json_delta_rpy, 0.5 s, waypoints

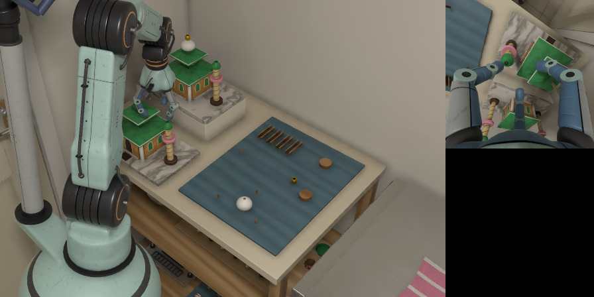R 326 218 197, -2 2 -100, -3 100 2, 63, tips 0 -39 146, 34 19 147, -34 20 147. Base. Camera -419 -787 1180, 52 53 -67, 71 -70 0

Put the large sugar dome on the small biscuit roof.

{"arm": {"position": {"x": 18.0, "y": -176.2, "z": -51.3}, "rotation": {"roll": -0.9, "pitch": -0.7, "yaw": -4.0}, "grip": 0.45, "thumb": {"thumb_x": 0.0, "thumb_y": 0.3, "thumb_z": -0.1}, "index": {"index_x": 0.5, "index_y": 0.1, "index_z": 0.3}, "middle": {"middle_x": -0.7, "middle_y": -0.3, "middle_z": 0.1}}, "base": {"forward": 0.1, "left": 0.0, "turn_left": 0.0}}
